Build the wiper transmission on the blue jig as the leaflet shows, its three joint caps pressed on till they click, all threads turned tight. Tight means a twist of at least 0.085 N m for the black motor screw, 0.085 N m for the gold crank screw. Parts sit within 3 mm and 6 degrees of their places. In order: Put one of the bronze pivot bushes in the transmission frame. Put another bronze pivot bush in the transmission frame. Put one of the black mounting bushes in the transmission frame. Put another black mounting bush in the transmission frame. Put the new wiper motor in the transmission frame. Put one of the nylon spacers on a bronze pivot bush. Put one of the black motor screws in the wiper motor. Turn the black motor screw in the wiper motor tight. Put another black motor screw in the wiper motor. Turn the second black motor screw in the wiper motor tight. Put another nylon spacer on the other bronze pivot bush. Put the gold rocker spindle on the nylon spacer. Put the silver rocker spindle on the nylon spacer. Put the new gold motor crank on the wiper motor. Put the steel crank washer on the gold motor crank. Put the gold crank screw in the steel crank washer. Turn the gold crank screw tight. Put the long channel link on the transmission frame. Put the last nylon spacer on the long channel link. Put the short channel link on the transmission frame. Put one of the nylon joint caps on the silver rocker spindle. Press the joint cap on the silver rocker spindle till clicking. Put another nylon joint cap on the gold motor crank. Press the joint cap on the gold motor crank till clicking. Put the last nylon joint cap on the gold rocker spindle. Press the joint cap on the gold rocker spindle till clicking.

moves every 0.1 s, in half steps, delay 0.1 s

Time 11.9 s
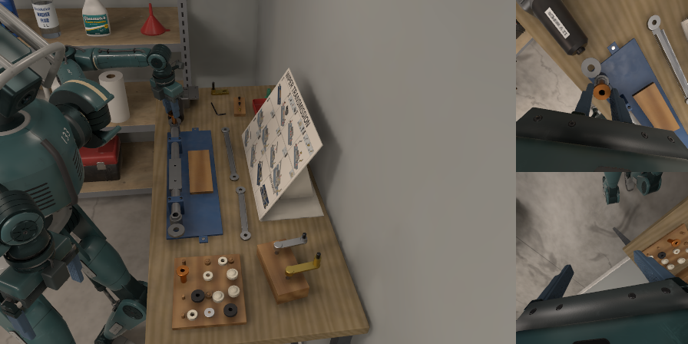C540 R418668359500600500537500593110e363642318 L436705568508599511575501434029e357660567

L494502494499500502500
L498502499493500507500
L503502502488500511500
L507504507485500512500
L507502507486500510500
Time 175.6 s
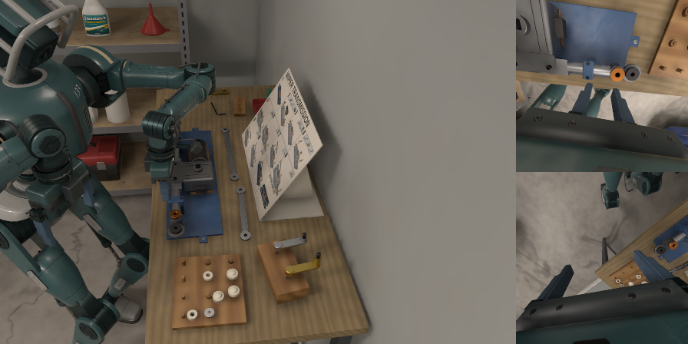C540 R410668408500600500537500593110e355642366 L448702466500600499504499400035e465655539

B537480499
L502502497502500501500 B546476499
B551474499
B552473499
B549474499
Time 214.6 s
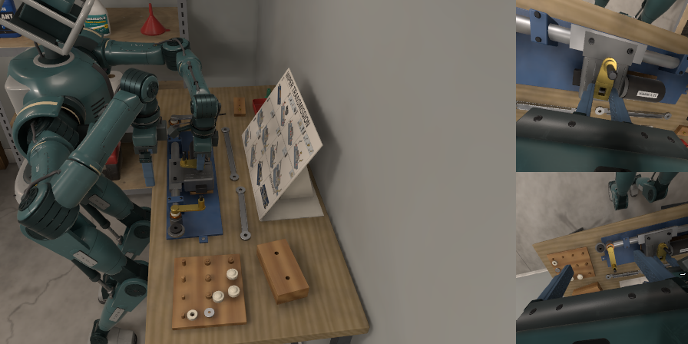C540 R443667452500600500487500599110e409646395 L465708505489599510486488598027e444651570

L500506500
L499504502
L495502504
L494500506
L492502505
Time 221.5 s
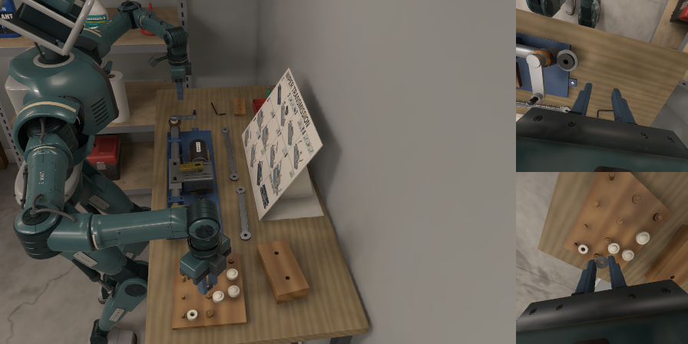C540 R480706401501600500560499580023e404657392 L439705598500600500486500599036e390655655

R486456598500478500500
R484466601500478500500
R484472605502480501500
R484478605502480501500e532486513
R484482605502480501500e535480515
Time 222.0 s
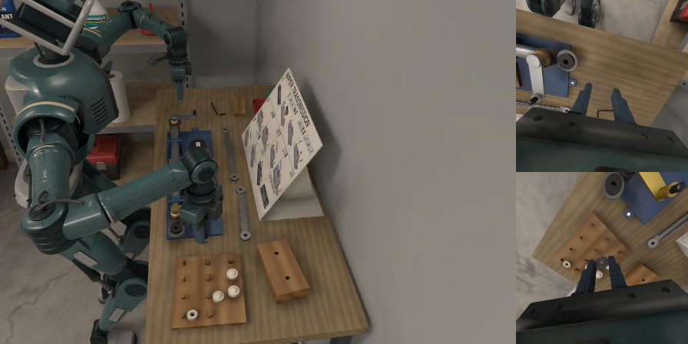C540 R475696428501600500542500591023e409656394 L439705598500600500486500599036e390655655

R484484605502480501500
R486488606500480500500
R486492606500480500500
R485494608502480501500
R485496608502480501500e561478542
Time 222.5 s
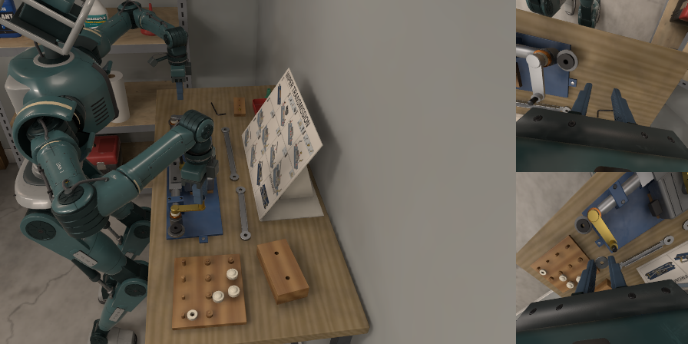C540 R471692457501600500524500597023e421651400 L439705598500600500486500599036e390655655

R486500606503480499500e561476550
R486504606501480498500
R486508606500478500500
R486514606502478501500
R486522602502478501500
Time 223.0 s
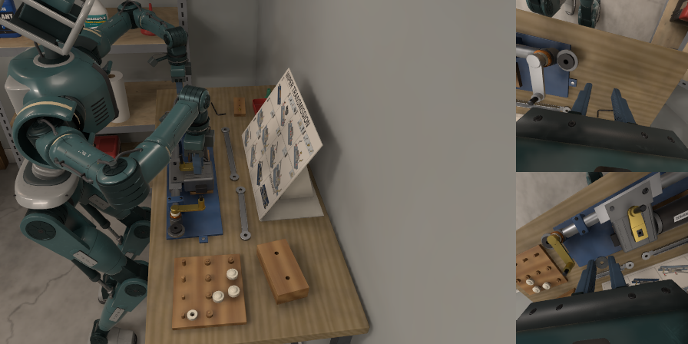C540 R467693487501600500505500600023e439646415 L439705598500600500486500599036e390655655

R488536591501478498500e549502568
R490544576501478498500e539504562
R494546548502484501500
R497540520502490501500
R498524503
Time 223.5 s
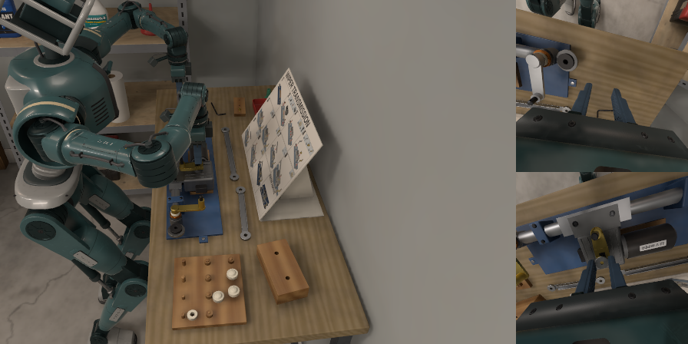C540 R464703506500600500487500599023e451647432 L439705598500600500486500599036e390655655

hold
R500500500
hold
hold
R500506500
R500510500
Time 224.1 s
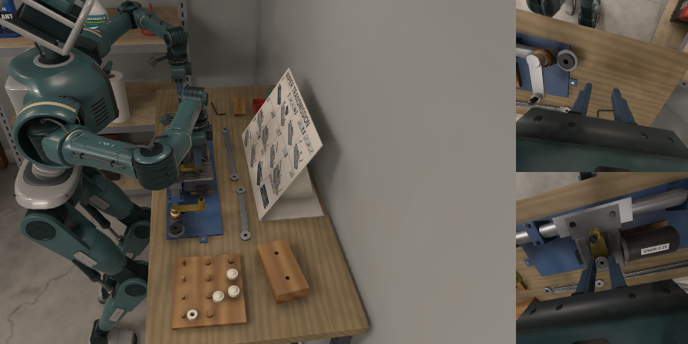C540 R464706506500600501486499599023e451649432 L439705598500600500486500599036e390655655

R500512500
R500510500
R500506500
R500504500498500499510
R500502500500500500509
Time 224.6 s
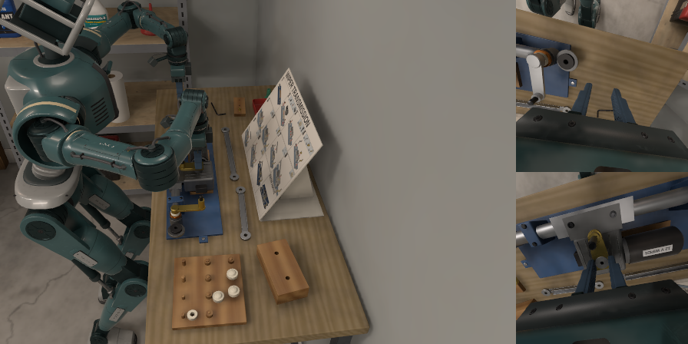C540 R464708507501600501486499599023e452650432 L439705598500600500486500599036e390655655

hold
R500502500500500500500
hold
R500500500
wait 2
R499478497 L522504507500498500483
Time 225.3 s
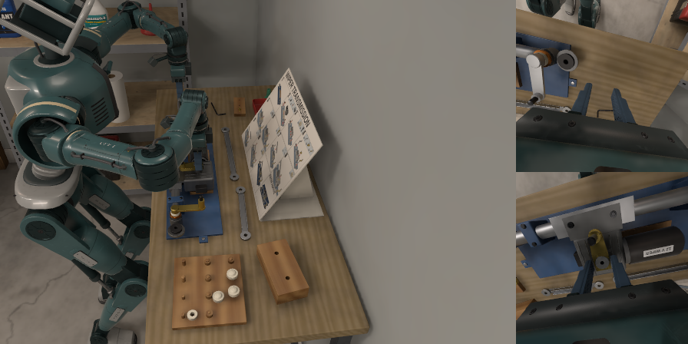C540 R464708507501600500486500599032e452650432 L439705598500600500486500599036e390655655

R498456492 L545510511
R490454470500502500500 L566514515500498500500
R480464445 L581514517500496500500
R471476421 L591512521500496500500
R467486406 L595510521500496500500
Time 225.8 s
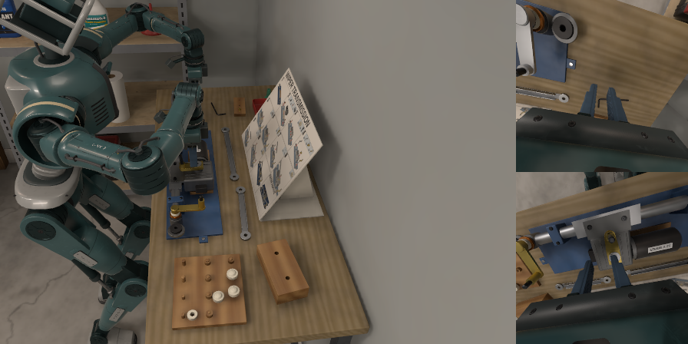C540 R461699498501600500486500599032e448647426 L455708602499600500483500599019e397656652

R462492399 L597510522501496498500e557494469
R459494399e412510417 L597510522501496498500
R461492400 L597510522501496498500
R461492400 L592514522501496498500
R462492406 L580522519501496498500
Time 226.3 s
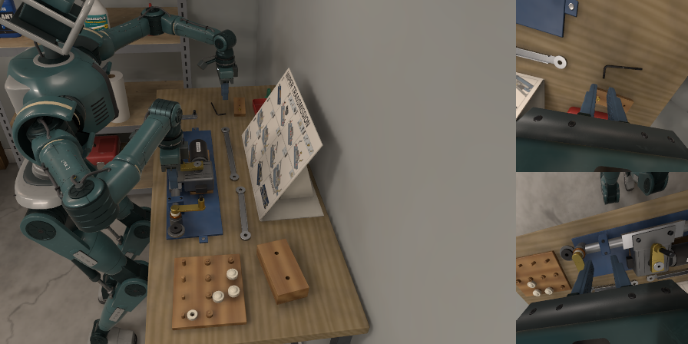C540 R451696471501600501487499599032e425650403 L480712609499600500480500598019e412655644

R466490415 L564528514501496498500
R475490435 L537534509501496498500
R484492454 L517532503
R491496476 L506520501
L500508500
